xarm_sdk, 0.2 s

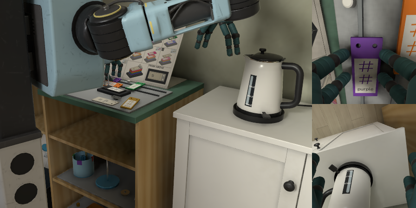R 507 -161 260, 0 0 -100, 0 100 0, 112, tips 19 -66 131, 19 66 131, -19 66 131, -19 -66 131. L 501 430 32, 24 7 -97, -94 -24 -25, 38, tips 19 27 131, 19 -27 131, -19 -27 131, -19 28 131. Base. Camera -339 -850 463, 62 71 -35, 76 -65 2
right.set_servo_cartesian([507.5, -160.5, 260.4, -179.9, -0.1, 180.0])
right.set_gripper_position(850)
right.move_thumb(18.6, -65.8, 131.2)
right.move_index(18.6, 65.7, 131.2)
right.move_middle(-18.6, 65.7, 131.2)
right.move_ring(-18.6, -65.7, 131.2)
left.set_servo_cartesian([501.0, 430.3, 31.9, -165.6, 0.4, -75.6])
left.set_gripper_position(286)
left.move_thumb(18.6, 27.1, 131.0)
left.move_index(18.6, -26.6, 131.1)
left.move_middle(-18.6, -26.9, 131.3)
left.move_ring(-18.6, 27.5, 130.9)
base.move(0.0, 0.0, 0.0)

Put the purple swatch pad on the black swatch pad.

right.set_servo_cartesian([507.7, -160.3, 260.4, -180.0, -0.2, 180.0])
left.set_servo_cartesian([502.1, 429.7, 50.8, -165.5, 0.3, -75.6])
left.set_gripper_position(289)
left.move_thumb(18.6, 27.4, 131.3)
left.move_index(18.6, -27.0, 131.1)
left.move_middle(-18.6, -27.4, 131.5)
left.move_ring(-18.6, 27.5, 132.0)
base.move(0.0, 0.1, 0.0)
